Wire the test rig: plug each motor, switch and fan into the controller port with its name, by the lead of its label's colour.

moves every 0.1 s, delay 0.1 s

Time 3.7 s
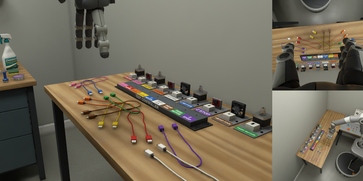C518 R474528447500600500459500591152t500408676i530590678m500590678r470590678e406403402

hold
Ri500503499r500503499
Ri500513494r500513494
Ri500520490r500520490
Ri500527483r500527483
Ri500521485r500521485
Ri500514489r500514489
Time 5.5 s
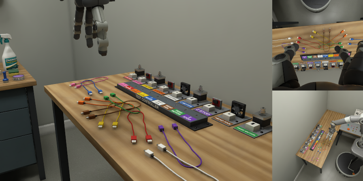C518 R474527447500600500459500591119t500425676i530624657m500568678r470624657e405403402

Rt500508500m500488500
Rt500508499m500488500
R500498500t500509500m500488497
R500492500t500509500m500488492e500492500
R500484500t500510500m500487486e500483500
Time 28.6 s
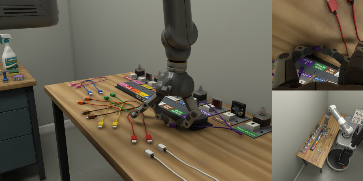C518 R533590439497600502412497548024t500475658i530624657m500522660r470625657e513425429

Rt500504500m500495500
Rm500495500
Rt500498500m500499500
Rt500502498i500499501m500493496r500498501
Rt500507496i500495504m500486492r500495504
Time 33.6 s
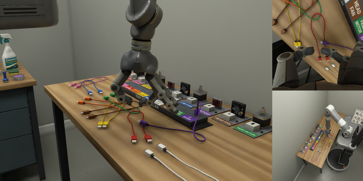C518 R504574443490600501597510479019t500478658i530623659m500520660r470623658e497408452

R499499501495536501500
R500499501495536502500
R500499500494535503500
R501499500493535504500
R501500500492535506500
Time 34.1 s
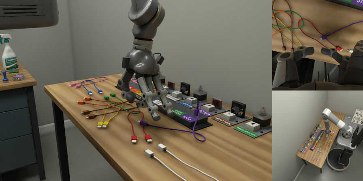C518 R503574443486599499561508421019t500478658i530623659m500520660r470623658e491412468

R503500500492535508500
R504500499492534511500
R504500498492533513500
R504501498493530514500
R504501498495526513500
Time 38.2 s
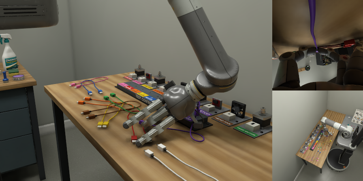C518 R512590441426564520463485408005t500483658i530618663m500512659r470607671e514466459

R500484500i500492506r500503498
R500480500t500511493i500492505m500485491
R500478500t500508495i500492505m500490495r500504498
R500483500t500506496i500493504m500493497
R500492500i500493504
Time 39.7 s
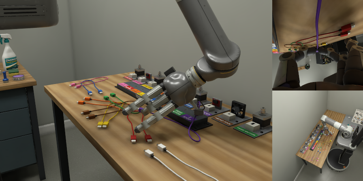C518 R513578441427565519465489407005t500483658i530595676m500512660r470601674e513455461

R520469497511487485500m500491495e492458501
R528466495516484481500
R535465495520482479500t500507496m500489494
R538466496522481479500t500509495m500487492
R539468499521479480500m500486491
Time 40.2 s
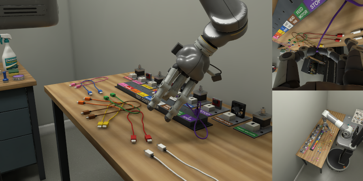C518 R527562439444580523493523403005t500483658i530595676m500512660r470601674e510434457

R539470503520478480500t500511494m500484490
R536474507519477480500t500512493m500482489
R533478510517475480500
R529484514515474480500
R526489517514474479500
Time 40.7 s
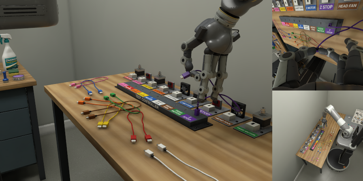C518 R547548443463587533548548426005t500484658i530595676m500512661r470601674e507418442

R521494518513474479500
R517498519513474479500
R514504520515474480500
R513508519516474480500
R511513519517475481500
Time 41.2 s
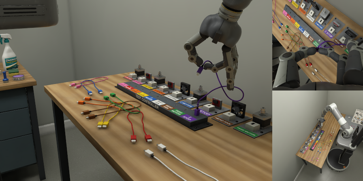C518 R558547454478588543590535475005t500484658i530595676m500512661r470601674e506413434

R510517520519474483500
R511524521520474485500
R513530522521475487500
R513534520519478491500e523561482
R513537518516481494500e519566494
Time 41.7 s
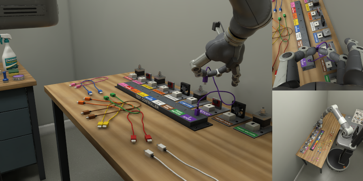C518 R565560467474573563594504534005t500484658i530595676m500512661r470601674e518436417

R511534515511487496500e515561500
R510528510507492499500e508550503
R507519506504496500500
R503512503t500511493i500499500m500483489
R501505502t500508495m500487493
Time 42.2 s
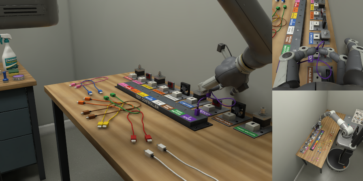C518 R570573472465565567588497548005t500484658i530595676m500512661r470599675e522458419

Rr500500499
hold
Rr500499500
Rt500506496i500500501m500491495r500496502
Rm500492495r500495502
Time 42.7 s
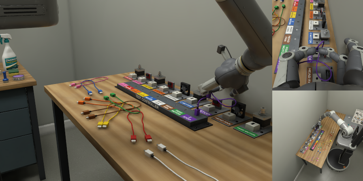C518 R570573472466565568588496548005t500483658i530594676m500512661r470598675e522460419

Rt500505497
Rr500499500
hold
R501504498501500499500
R502509496501500498500
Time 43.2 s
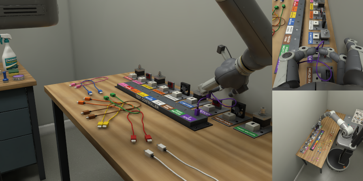C518 R570574472466565568588496548005t500483658i530594677m500512661r470594676e522460418

R502511496
R501509498
R500507499
R500504500t500506497i500501499m500490494
R499503500
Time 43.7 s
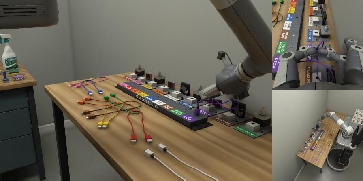C518 R571578471467565568588494548005t500483658i530594677m500512661r470594676e522464418

R500502500
R500502500500500499500
hold
R499501500
hold
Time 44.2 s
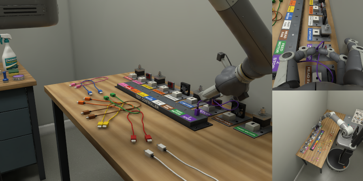C518 R571579471468566568588494548005t500483658i530595676m500512661r470594676e522465418

R500502500
R500502500t500508496m500488493
Rt500509495m500486492
R500502501t500510495m500484491
Rt500511494m500482489
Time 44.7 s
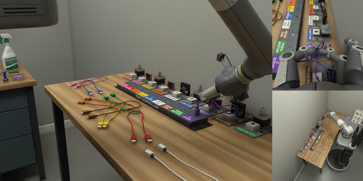C518 R571579471468566568588494548005t500483658i530595676m500512660r470594676e522465418

Rt500512493m500480488
hold
hold
R500502501499499501500t500515491i500501499m500476484r500502499
R500503502499498502500t500523485i500503499m500466473r500503499
R500505502499498502500t500526481i500502499m500462467r500502499
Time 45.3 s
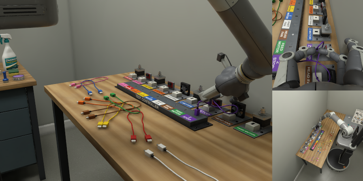C518 R571580471467566568587494548005t500483658i530595676m500512660r470595676e522466418

R499508503t500527481i500500501m500461466r500499500
R499510503t500527480i500498501
R499509503r500499501
hold
hold
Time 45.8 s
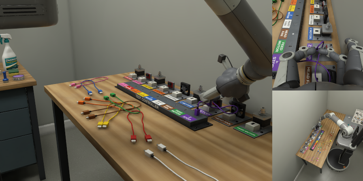C518 R571581471465566566587497549005t500484658i530595676m500512661r470595676e522469419

R499509503
R499511503
R499511503
hold
R499508502
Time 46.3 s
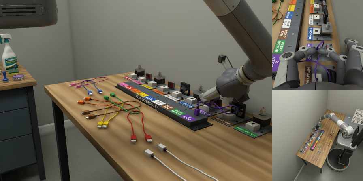C518 R571581471465566567587497549005t500484658i530595676m500512660r470595676e522470420

R499506501
R500505501
hold
hold
R500502501t500525482i500502499m500463469r500502499
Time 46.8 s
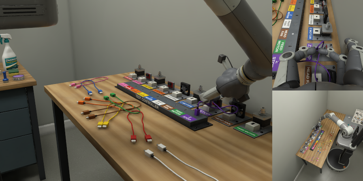C518 R571581471465566566587497549005t500484658i530595676m500512661r470595676e522469419

R500500500t500514491i500514492m500479485r500514492
R501499499t500499498i500517491m500500496r500522487
R501498498t500494499i500517490m500508499r500520488
R503495495t500492500i500518489m500509500r500521486
R505491491t500492501i500520486m500507500r500522484
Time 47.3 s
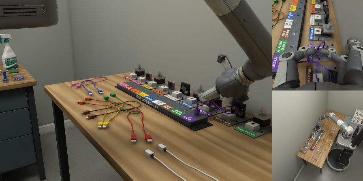C518 R569581470463566566586498550012t500482657i530603673m500517659r470603673e522469419

R503487486t500494501i500520486m500503501r500522483
R500485484501501497500i500520485m500500501r500521484
R499484489500501490500i500518485m500499500r500521482
R499484496499500482500i500516485r500518483
R498482500498500478500t500500501i500515485r500518482
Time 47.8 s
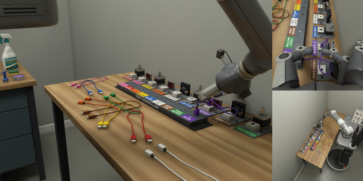C518 R569575463470569566586490550023t500475658i530622659m500521660r470620661e522459414

R495481498497501476500t500502500i500512487m500499500r500516484
R492480496497502476500t500503500i500499501r500515485
R487481492496504478500i500493507r500512485
R479483488495506481500i500493507r500499501e475458468
R475485485494507484500r500491509e474467463
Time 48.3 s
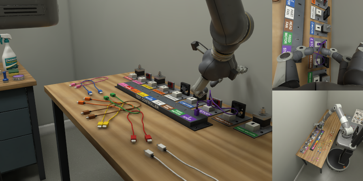C518 R564566461504578562578459547020t500477658i530626656m500520660r470636645e514430403

R476489485493506489500i500501499r500492509
R479493485494506494500i500503497
R481495486494506496500r500499501
R477495484493507498500i500503497
R468494478490509500500e471504453
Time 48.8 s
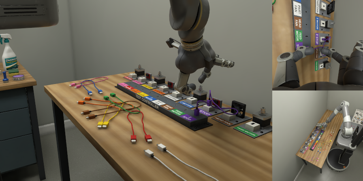C518 R553561452524583550576451543019t500477658i530623659m500520660r470624657e501420381

R462494472487512503500r500501499e472497465
R458497468485513507500
R455502466485513511500e493466523
R457507467485512514500e502464541
R461510467486511516500e508470548
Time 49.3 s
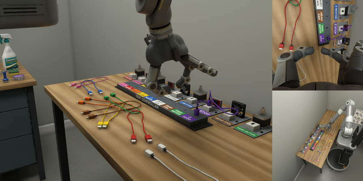C518 R530560434522595522589471535019t500477658i530622659m500520660r470623658e489413369

R467513470487510517500e511484538
R471516475489509516500e513501519
R478518481492506513500e514512506
R486519486494504509500
R493515493496503505500
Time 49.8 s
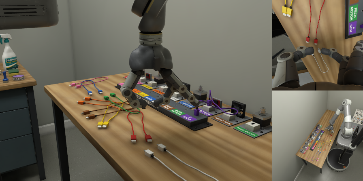C518 R514568420499600502597501523019t500477658i530622659m500520660r470623658e494408382

R498510498
R500505499499500501500
hold
hold
hold
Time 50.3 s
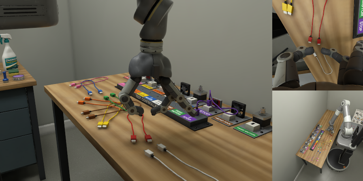C518 R513572419495600499598505521019t500477658i530622659m500520660r470623658e498413383

hold
hold
R502513500
R502526500499499500500
R502534500
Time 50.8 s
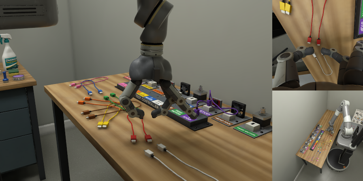C518 R513576419495600499598505521019t500477658i530622659m500520660r470623658e499414384

R502534500500499500500e518531500
R501526499e512525497
R500516499e507515498
R500508500
R500505500t500504500i500502498m500496500
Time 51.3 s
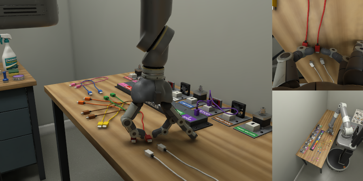C518 R514590418494600499597506522019t500477658i530622659m500520660r470623658e508428385

Rt500505500m500495500
R500501500t500505500m500495500
Rt500504500m500495500
Rt500500499m500497498r500501499
Rt500501498i500501499m500495497r500499501
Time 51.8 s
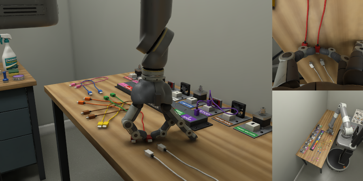C518 R514590418495600498597505523010t500482658i530622660m500515661r470623658e508429385

R500500501500499500500t500503498i500499500m500494497r500498502
R499498505500494500500i500499501m500495498r500498502
R497497510500487500500i500499501r500498502
R496498517500478500500
R496499523500472500500t500504499i500499500m500495498r500498502e507502517
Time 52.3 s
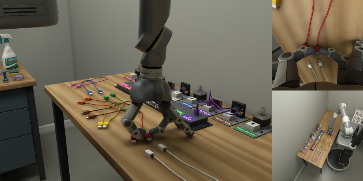C518 R513590421495600498593505536009t500482657i530619662m500514659r470620661e508429386

R495500525500469500500t500504498i500499501m500494497e508504518
R494501523499470500500t500505498i500498501m500493497r500497502e508504518
R495502519500477500500i500495503m500492496e507504517
R497503513500484500500t500504498i500498502m500493497r500499501e505504511
R498503506500491501500t500501499i500499501m500498499r500502499e504504508
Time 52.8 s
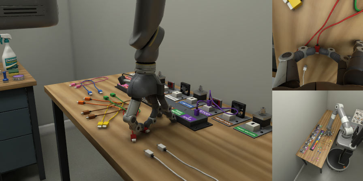C518 R510590433498600496562504578008t500482658i530616664m500514660r470614666e512430396

Rt500499500i500501500m500501500e502503504
Rt500498500i500501499m500503500r500504497
Rt500496500i500505496m500504500
Rt500496500i500502498m500504500
Rm500503500r500504497
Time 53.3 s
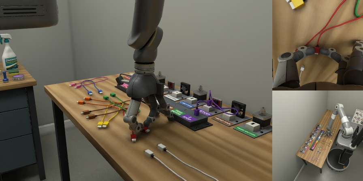C518 R510590433498600497560503580014t500479658i530619662m500517660r470615666e512430396

Rr500505496
R500502502
R500498502r500506495
R500494502
R500487501r500507494
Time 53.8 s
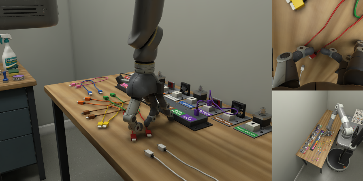C518 R510589434498600497560504580018t500478658i530619662m500519660r470615666e512430396

R501478500r500508493
R501470500e486470503
R500466500i500501499m500501500e482467500
R500467499i500504497e481469499
R500471499i500505496e482474498
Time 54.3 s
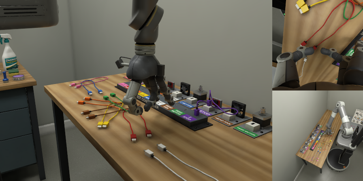C518 R510575434497600496559505580019t500477658i530619662m500519660r470618663e506417398

R500480500e487482497
R499490500i500502498e494492498
R500496500r500508493e498498498
Re499499499
Ri500503497r500505496
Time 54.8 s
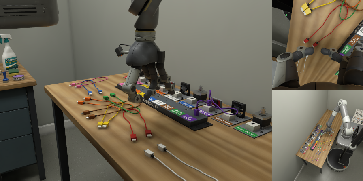C518 R510567434497600496560505580019t500477658i530622659m500520660r470621660e500408397

Rr500502498
R501500500
R503500502 B498500500
R505500504 B494500500
R506500505 B491500500
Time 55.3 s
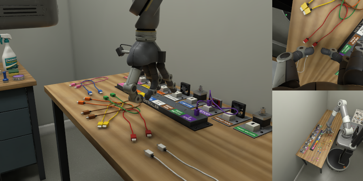C518 R510567434497600496560505580019t500477658i530622659m500520660r470625657e500408397

R506500505 B490500500
R507500505 B491500500
R505500504 B493500500
R502500502
hold
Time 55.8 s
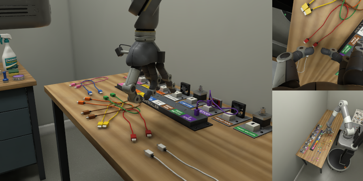C518 R510567434497600496560505580019t500477658i530622659m500520660r470625657e498410395

hold
hold
hold
R499500500497501498500
R499501501493502496500
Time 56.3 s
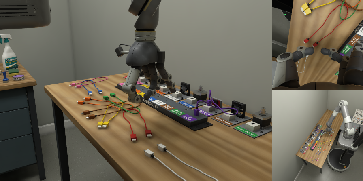C518 R510567434497600495560505580019t500477658i530622659m500520660r470625657e498410395

R499503503489503493500
R500504503487504490500
R501504500489502487500
R501504498491500485500e507508534
R501505496494498484500e509513521
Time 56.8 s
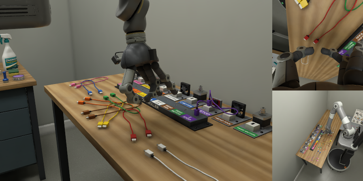C518 R510569434514596477565508575019t500477658i530622659m500520660r470625657e500409416

R502506496497496484500
R502507497500495486500
R501508497501495488500
R500507498501497492500
R500506500501498496500
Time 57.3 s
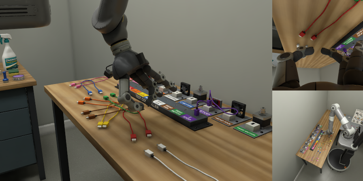C518 R512573432539589477561494579019t500477658i530622659m500520660r470625657e506417422

R500504500500499498500
hold
hold
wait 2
R502499499503505504500
R504499497506511509500
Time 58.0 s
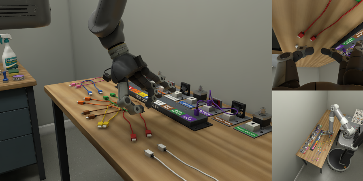C518 R512574432541588478560492579019t500477658i530622659m500520660r470625657e507420421

R506498495510516513500e487479471
R508496494514520515500
R507494493517522514500
R504493493517523512500
R502493493517522510500
